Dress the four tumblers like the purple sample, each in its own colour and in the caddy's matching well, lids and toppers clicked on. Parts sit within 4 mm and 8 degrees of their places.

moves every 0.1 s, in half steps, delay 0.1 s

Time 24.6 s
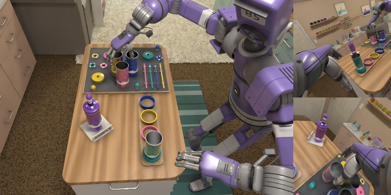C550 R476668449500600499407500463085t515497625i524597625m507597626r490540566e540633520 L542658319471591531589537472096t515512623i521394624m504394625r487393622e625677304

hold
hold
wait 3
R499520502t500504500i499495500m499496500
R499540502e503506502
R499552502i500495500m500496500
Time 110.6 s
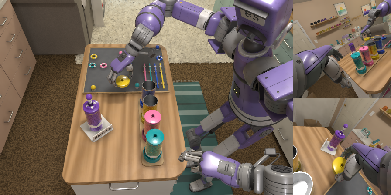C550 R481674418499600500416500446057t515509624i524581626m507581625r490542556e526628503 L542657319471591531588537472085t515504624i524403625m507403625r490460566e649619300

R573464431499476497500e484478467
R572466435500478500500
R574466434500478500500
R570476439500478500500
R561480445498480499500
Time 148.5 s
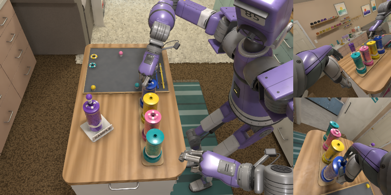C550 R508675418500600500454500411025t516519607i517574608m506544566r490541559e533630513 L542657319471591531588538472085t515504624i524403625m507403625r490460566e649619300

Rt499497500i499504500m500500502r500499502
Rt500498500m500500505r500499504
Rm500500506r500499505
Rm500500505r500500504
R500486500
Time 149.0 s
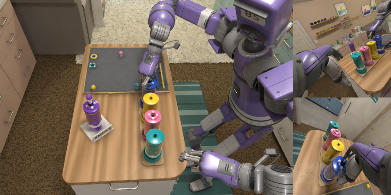C550 R508675418500600500454500411029t516517607i516577608m506543572r490540565e533630513 L542657319471591531588538472085t515504624i524403625m507403625r490460566e649619300

R500460500
R500440500m500500501r500500501e501468498
R500436500
R500450500
R498476499
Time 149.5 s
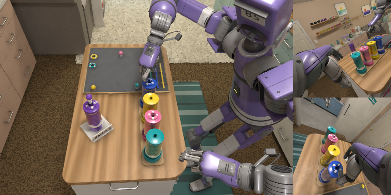C550 R508661418500600500454500411029t516517607i516577608m506543574r490540566e533624513 L542657318471591531588538472085t515504624i524403625m507403625r490460566e650619300

hold
R500500500
hold
Rt500499501i500501502
Rt501495508i499507510
Rt503487515i499517516
Rt498478515i499521513
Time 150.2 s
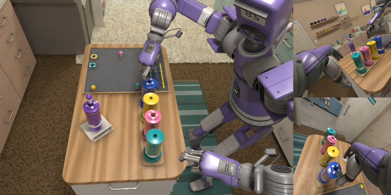C550 R507661418500600500454500411040t517511616i515587619m506543574r490540566e533624512 L542657319471591531588538472085t515504624i524403625m507403625r490460566e649619300

Rt499478508i501515506
Ri501509499
Rt499494499
hold
hold
R481498507500510500500t500506501i500495500
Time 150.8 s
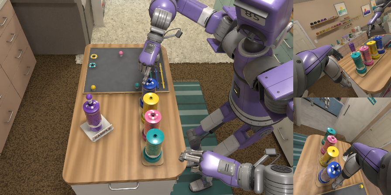C550 R507661418500600500454500411069t515488623i515601625m506543574r490540566e533624512 L542657319471591531588538472085t515504624i524403625m507403625r490460566e649619300

R459498514500520500500t500512501i500490500
R442498521500530500500t500515501i500491500
R436500524500536500500t500512500
R431500528500538500500t500512500i500493499
R431502531500538500500t500511500i500490500
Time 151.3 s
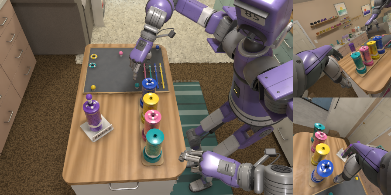C550 R493661423501600500433500426044t515507624i515588626m506543574r490540566e532624512 L542657319471591531588538472085t515504624i524403625m507403625r490460566e649619300

R432504533502538501500t500505500i500491500
R436508534501538503500t500503500e498494496
R437510537501538503500t499500500i500499500
R438510538500536500500t500505499i500495499m500500498r500500498
R440514539500536500500t500502500i500499500m500500501r500499500
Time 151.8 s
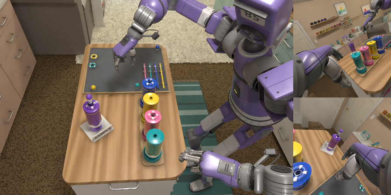C550 R477662432500600500413500450034t515513624i515580626m506543574r490540566e532624511 L542657319471591531588538472085t515504624i524403625m507403625r490460566e649619300

R443518539500538500500t501503500i500496500m500500499r500500499
R446520541502538501500t500499500i500502500m500500501r500500501
R447522544502538501500t500499500
R450524541501536503500
R452528542500536500500
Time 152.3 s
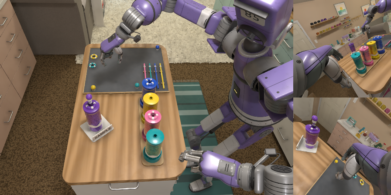C550 R463667442501600500402501483031t515515624i515578625m506543574r490540566e530626509 L542657319471591531588538472085t515504624i524403625m507403625r490460566e650619300

R453530545500538500500e492504490
R455530545502538501500
R458530544502538501500
R463532545500536500500
R463534545499538502500
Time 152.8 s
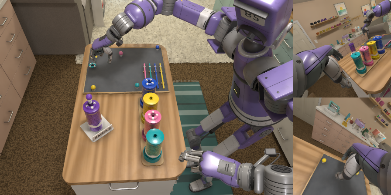C550 R450676455501600500402501520031t515515624i515579625m506543574r490540566e527628505 L542657318471591531588538472085t515504624i524403625m507403625r490460566e649619300

R464532546501538503500
R468532544502538501500
R470532545502538501500
R471534543500536500500
R474534543500536500500e485508473
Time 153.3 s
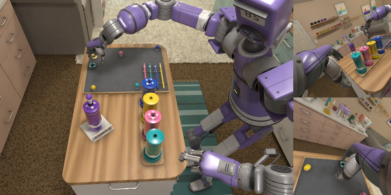C550 R442684466500600500413500549031t515515624i515579625m506543574r490540566e523632500 L542657319471591531588538472085t515504624i524403625m507403625r490460566e649619300

R478534540500538500500
R479532539502538501500
R480536537502536501500
R481534535502536501500
R485532533500534500500
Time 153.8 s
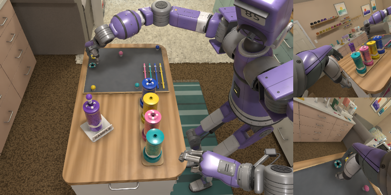C550 R436693477500600500435500576031t515515624i515579625m506543574r490540566e519636491 L542657319471591531588537472085t515504624i524403625m507403625r490460566e649618300

R488530528500532500500
R493524522500526500500
R495516514502516501500
R497508508502508501500
hold
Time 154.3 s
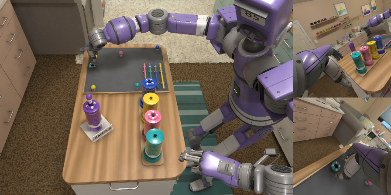C550 R434699483500600500453500588031t515515624i515579625m506543574r490540566e517640483 L542657318471591531588537472085t515504624i524403625m507403625r490460566e650618300

hold
hold
hold
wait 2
R492516502
R485534504
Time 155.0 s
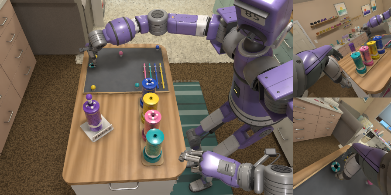C550 R433700483500600500454500589031t515515624i515579625m506543574r490540566e517641482 L542657319471591531588538472085t515504624i524403625m507403625r490460566e649618300

R489542502
R494536501
R500520500
hold
R500500500
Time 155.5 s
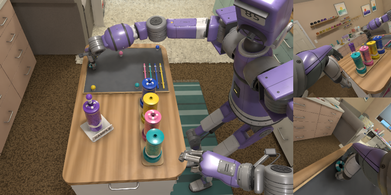C550 R431708483500600500454500589031t515515624i515579625m506543574r490540566e516645477 L542657319471591531588538472085t515504624i524403625m507403625r490460566e649619300

hold
hold
Rt500503500i500497500
Rt500505500i500495500
Rt500505500
Rt500504500i500495500
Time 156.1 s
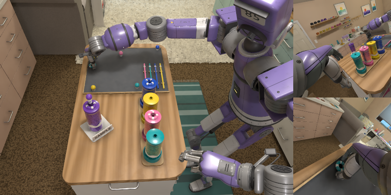C550 R431708483500600500454500589026t515519624i515575625m506543574r490540566e516645477 L542657319471591531588538472085t515504624i524403625m507403625r490460566e649619300

Rt500504500i500495500
hold
Rt500504500i500495500
Rt500502499i500497499
Rt500503499i500496499m500500497r500500497
Rt500505499i500495499
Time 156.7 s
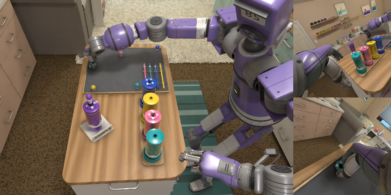C550 R431708483500600500454500589021t515521624i515572625m506543573r490540565e516645477 L542657319471591531588538472085t515504624i524403625m507403625r490460566e649619300

R500498500m500500497r500500497
R500488500m500500497r500501498
R501472496500498500500
R509456472500488500500
R520446446500476500500e508460549
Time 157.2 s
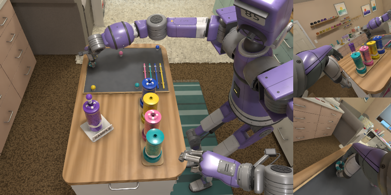C550 R432702481500600500451500587021t515522624i515571625m506544569r490541562e516642481 L542657319471591531588537472085t515504624i524403625m507403625r490460566e649619300

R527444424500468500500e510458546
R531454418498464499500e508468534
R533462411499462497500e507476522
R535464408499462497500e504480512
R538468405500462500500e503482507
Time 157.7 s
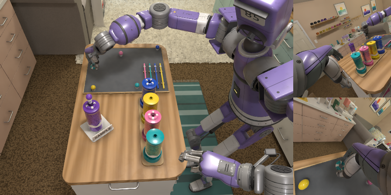C550 R440690459500600500425500567021t515522624i515571625m506543569r490541562e518634489 L542657319471591531588538472085t515504624i524403625m507403625r490460566e649619300

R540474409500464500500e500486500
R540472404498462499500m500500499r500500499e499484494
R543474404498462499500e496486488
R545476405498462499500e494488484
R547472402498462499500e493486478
